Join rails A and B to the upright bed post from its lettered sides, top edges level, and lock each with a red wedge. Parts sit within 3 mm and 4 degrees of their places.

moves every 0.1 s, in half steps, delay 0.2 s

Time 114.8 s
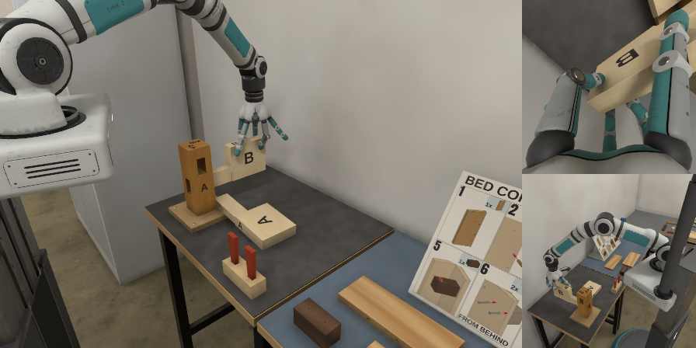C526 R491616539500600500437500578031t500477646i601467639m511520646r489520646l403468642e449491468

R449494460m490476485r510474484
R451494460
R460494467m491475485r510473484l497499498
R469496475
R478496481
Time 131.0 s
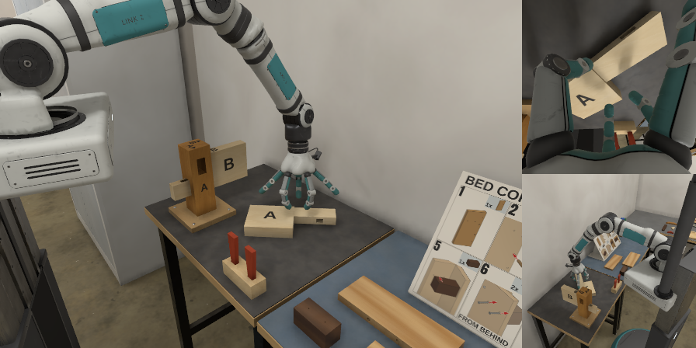C526 R524642488499599483489483402074t500451647i613463629m525535647r474535647l387463629e473504454

R516498503496500501500t500501500m500500499r501499500
R514498501t500501501m502503501r498502501
R511498498498500500500m501502500r499501500l496499496
R511496498l496499496
R508496500
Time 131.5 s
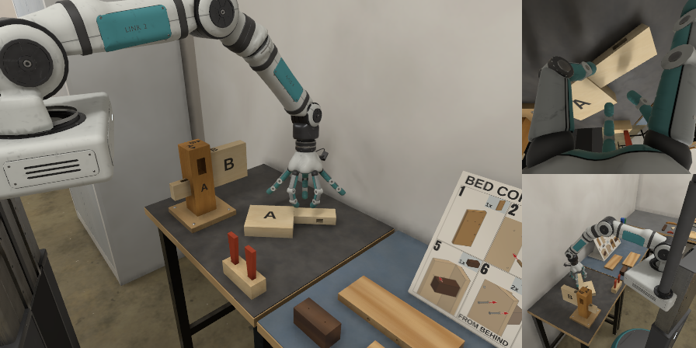C526 R530642490498598480489480403067t500457647i612464630m524533647r476533647l391464632e474511454

R508498500498500502500l496499496
R509498498
hold
R500498498
hold
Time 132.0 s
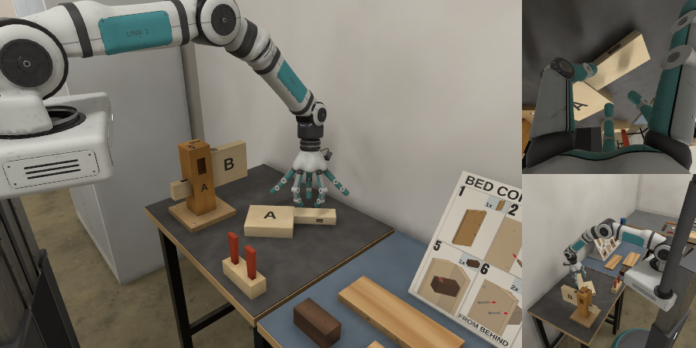C526 R532642490497598478490478403067t500458647i612464630m524534647r476533647l390464631e475514454

hold
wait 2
R498518498
R498538498500502500500
R498546498
R498544498
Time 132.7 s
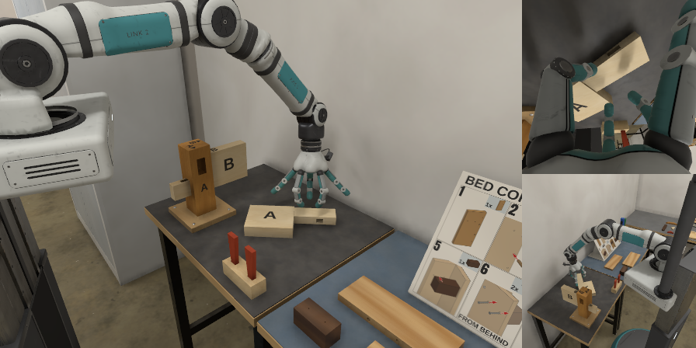C526 R532644490497598478490478403067t500458647i612464630m524534647r476533647l389464631e475516454

R499532496
R498516498
R498506498
hold
hold
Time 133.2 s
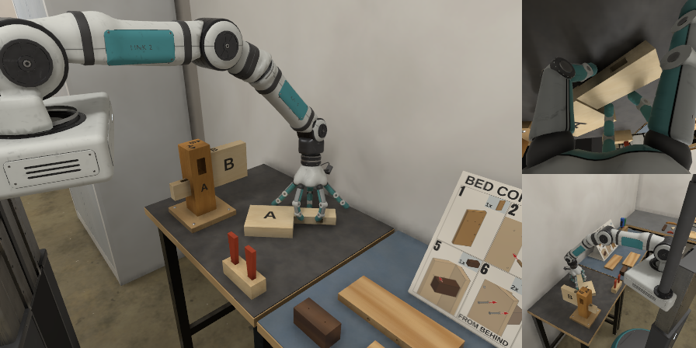C526 R532654490497597478489478403067t500458647i612464630m524534647r476533647l389464631e475526454

hold
Rt500504500i501500499m498497500r502497500l498499498
Rt500506500m497496500r503496500
hold
Rt500506500m500499500r500501500
Rt500505500m501501500r499501500
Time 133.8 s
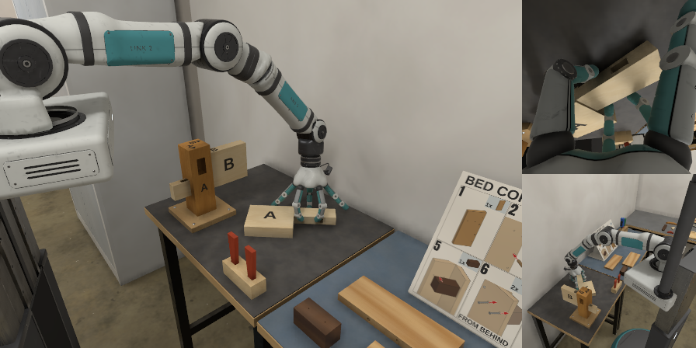C526 R532655490497598478489478403060t500463647i611464631m522531647r477531647l389464631e475526454

Rt500503500
Rt500511495i500500499m493490496r507490496l500500499
Rt500522489i498500502m486480491r514480491l502501502
Rt500530483i495501504m481474486r518474487l505502504
Ri494502505m484476487r516476487l506502505
R498492498502500498500t500530483i494502505m487476488r513476488l506502505
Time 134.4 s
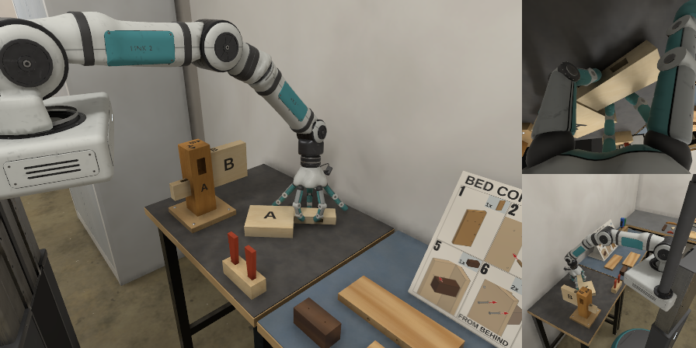C526 R532655490497598478489478403053t500468646i608465633m519530646r480530646l391465633e475526454

R499490496509500498500i494502505m489476488r511476488l506502505
R497484493515500499500
R498478489519500498500
R497474485525500497500m491476489r509476489
R496470483531500497500
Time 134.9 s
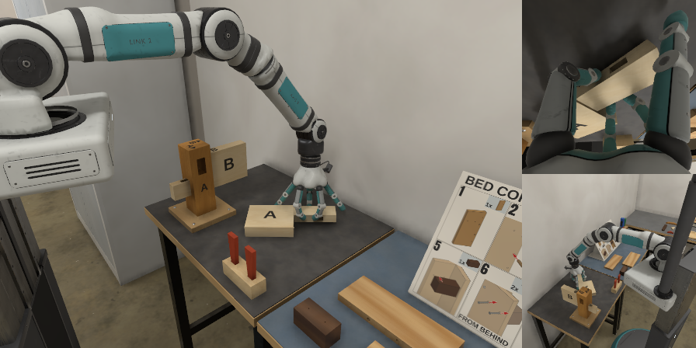C526 R532652489499599488489488401050t500468646i601467640m516528645r483529645l399468640e477517452

R496470481533500497500m492475489r508476489
R497472479533500497500
R497476479531500497500m493475489r508475489
R497478479530500496500
R497478479527500498500m494475489r507475489
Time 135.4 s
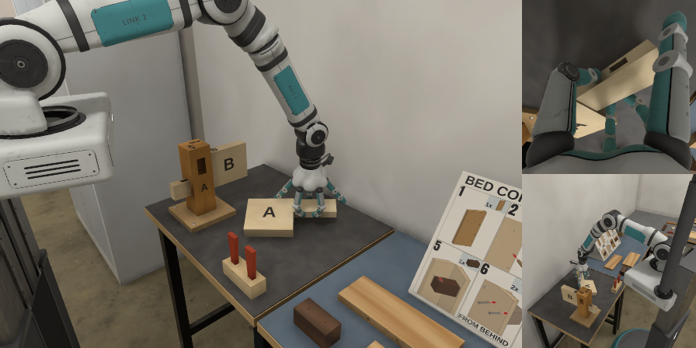C526 R532646486502599515488516402049t500468646i600467640m517528645r483529645l400467640e479503444

R497480479527500498500
R497482479527498498500
R495484476530498496500m495474489r506475489
R495484474531500497500
R496484470533500497500m496474489r505475489
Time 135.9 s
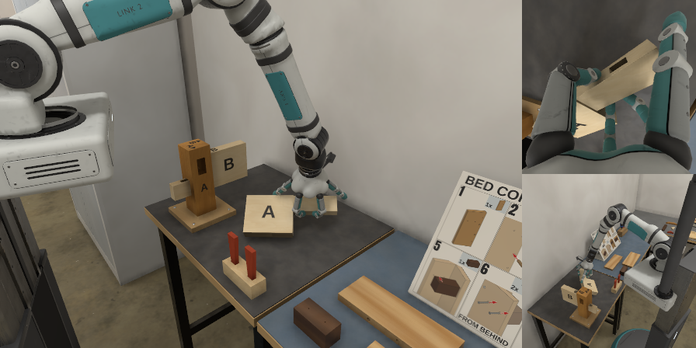C526 R531642481504592540489540409049t500468646i600467640m517528645r483528645l400467640e483496435

R496484470534498495500
R496486470534498495500
R496490470534500495500t500531482m496474489r504475490
R497492469534500495500
R495492468534500495500m497474489r503475490
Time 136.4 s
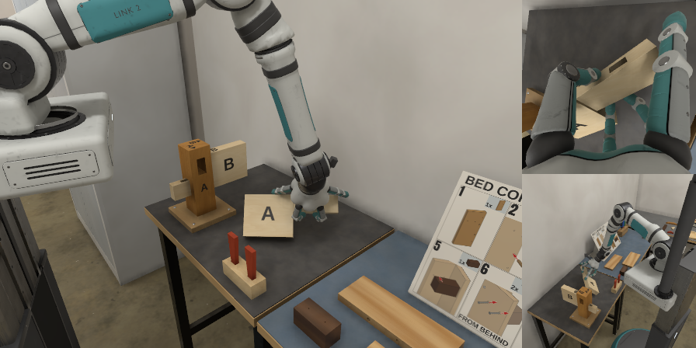C526 R530638474508575566491566426050t500467646i600467640m517527645r483528645l400467640e488496423

R495494468533498497500
R495498468531498497500
R494500470532500495500m498474490r502475490
R494502470534500495500
R494502472530500496500m499474490r501475491
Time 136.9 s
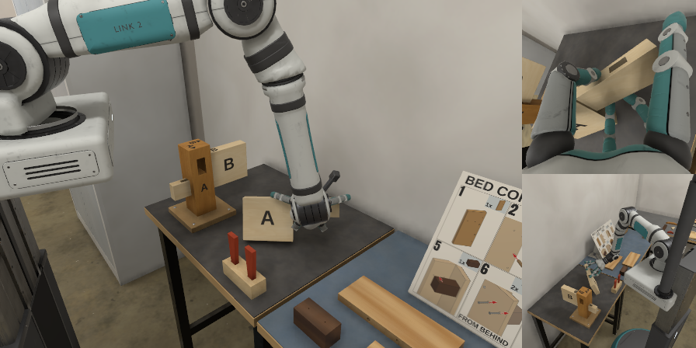C526 R530636467510551586494586450050t500467646i600467640m518527645r482528645l400467640e493506410

R495502476525500497500
R496502483519500496500
R497502487513500497500
R497500493m500474490r500475491
R498500498502500498500
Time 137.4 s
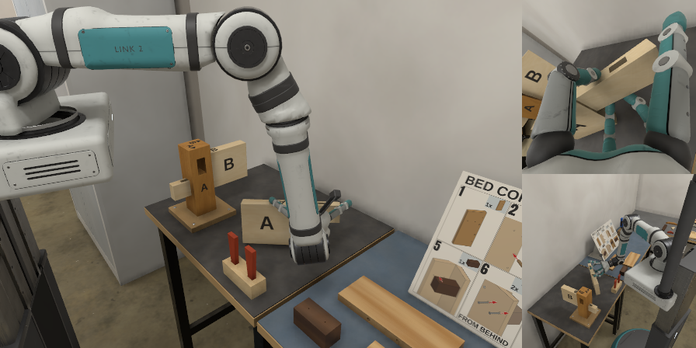C526 R529637461511529595496596472050t500467646i600467640m518527645r482528645l400467640e496520400

hold
Rm501474490r499475491
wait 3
R498498502m502473490r498475491
hold
hold
Rt500531483m501475491r499477492l499500500
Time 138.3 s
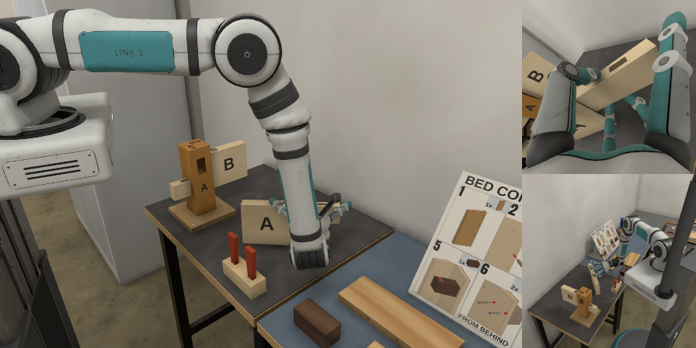C526 R529637461511527596496596474050t500467646i600467640m518527645r482527645l400467640e496522399

Rt500516493m499488496r501489497l500501500
Rt500499500m500499500r500499500l501500500
Rm501500500r499500500l500501500
Rm501500500r499500500l498500499
R498498500t500500499m501500500r498500500l499501500
Rt500499500r498500500l498500499
Rt500494500i502500499m504503500r495503500l498500499
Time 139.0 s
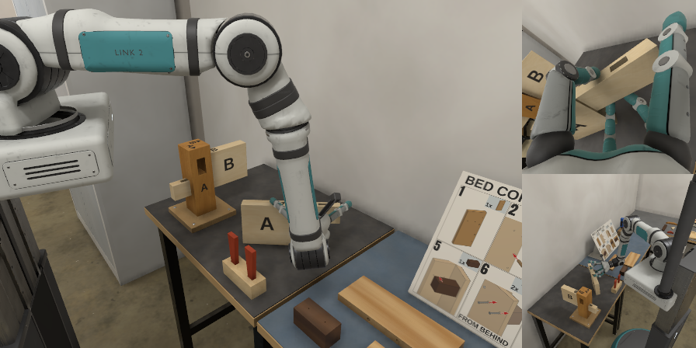C526 R529637461511527596496596474055t500465646i600467640m519530646r482530646l401466641e496522400

Ri507498495m506504500r493504500l494500496
Rt500495500i506498495m507504500r493504500l490498492
Rm506504500r494503500l493498494
Ri504499497m503502500r497501500
Ri505498496m499500500r501499500l496499497
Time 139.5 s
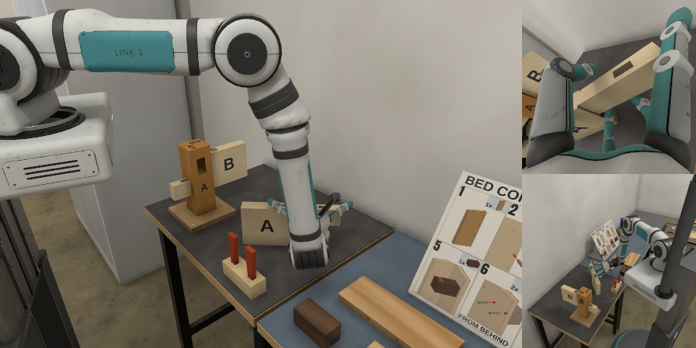C526 R529637461511527596497596474068t500459646i604466637m525534646r475535646l396466637e496522400

Ri510497491l495499496
Ri507498494m498498500
Rt500498500i504499496m499500500r500501500l496499497
R495494487i503499497m500501500l496499497
R493490466l496499497
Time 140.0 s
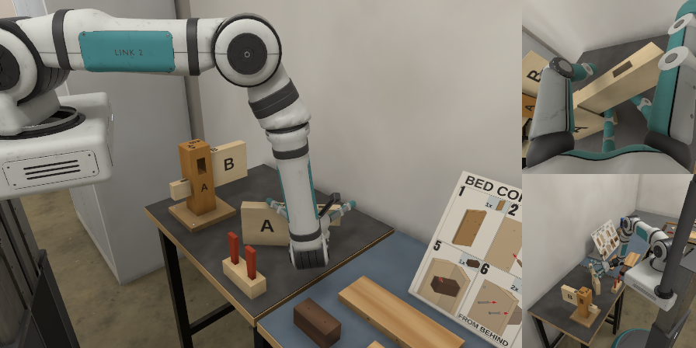C526 R529637461511527596497596474069t500458646i611464631m525534646r475534646l393465635e496522400

R497480456497496505500m501501500l496499496
R501472457493488513500
R505468468487484520500
R506468481485482523500
R507468489482480525500
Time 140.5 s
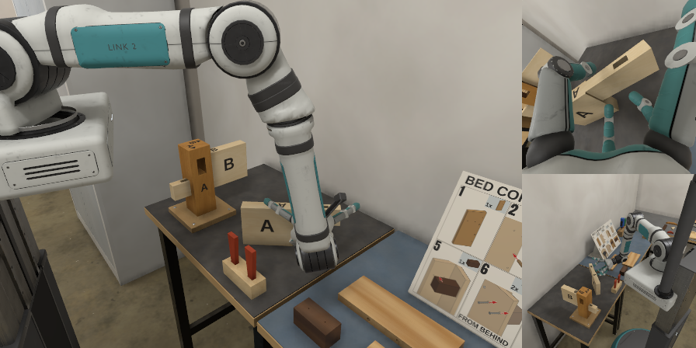C526 R529633452504531595492595470072t500457646i613464629m526536646r474535646l388464630e496517394

R504470491478480524500
R501470494477482521500
R501470496475482519500
R496470499473482519500
R494472501472484516500
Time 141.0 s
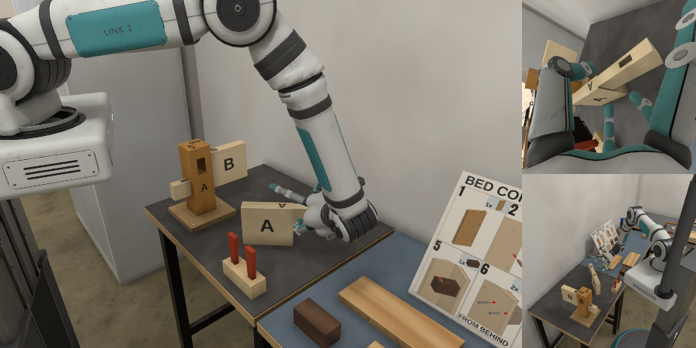C526 R529624449477549584479582447072t500457646i613464629m526536646r474535646l387464629e494505396

R493474503470486514500
R491474504468486513500
R486476507467488511500
R484478509466488507500
R481480510467490503500
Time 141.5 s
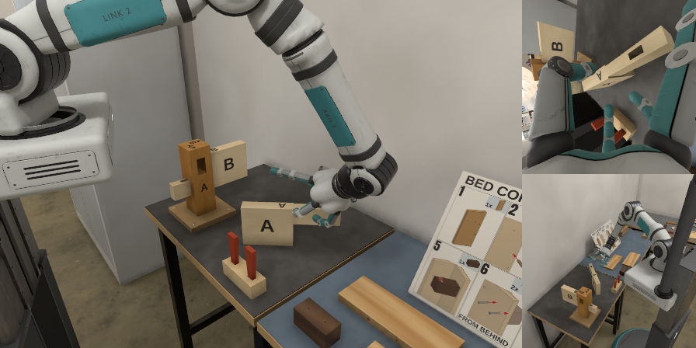C526 R527619449460565565477562425072t500457646i613464629m526536646r474535646l387464629e492497402

R479482512465492500500
R479484514464492496500
R476486517465492492500
R471488518466494488500
R469492520469496485500
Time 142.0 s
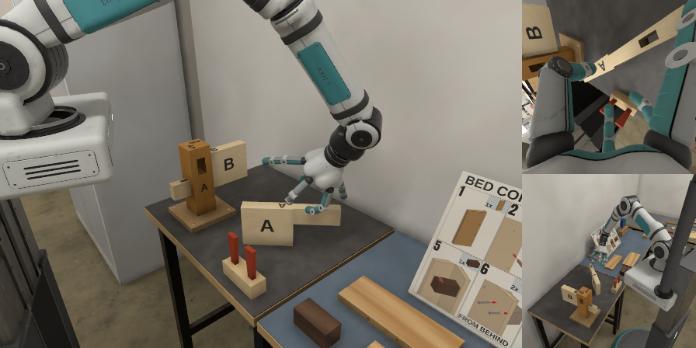C526 R522615451456582537484533407072t500457646i613464629m526536646r474535646l387464629e486486413

R469496522469498481500
R468498524472498477500
R466502525477500474500
R466508525480500471500
R468512524484500470500
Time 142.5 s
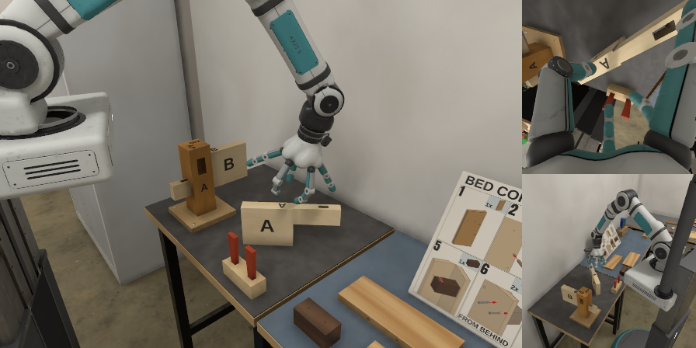C526 R514614457472595510490507401072t500457646i613464629m526536646r474535646l387464629e476474425

R473512521490500471500
R480512514495500476500
R485510511500500484500
R490506506500500490500
R496502501
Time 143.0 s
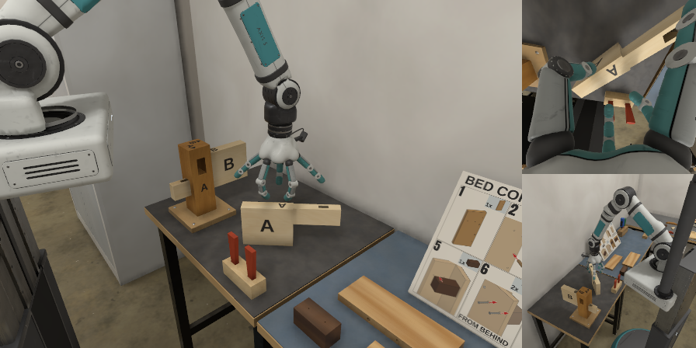C526 R508618463498600500490500401072t500457646i613464629m526536646r474535646l387464629e466468435

hold
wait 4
R499498496
hold
R499498496
hold
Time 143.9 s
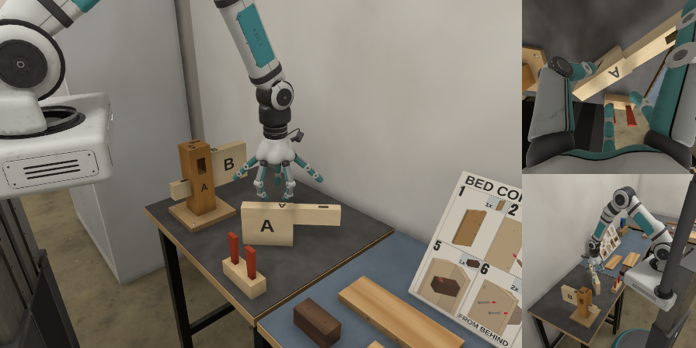C526 R507619464500600500490500401072t500457646i613464629m526536646r474535646l387464629e465467436

hold
R498514498t500501500m499499500r501499500
R498532498t500504500m497496500r503497500
R498550498
R498556498502502498500t500504500m497496500r502497500
R499554496t500504500m497496500r502496500
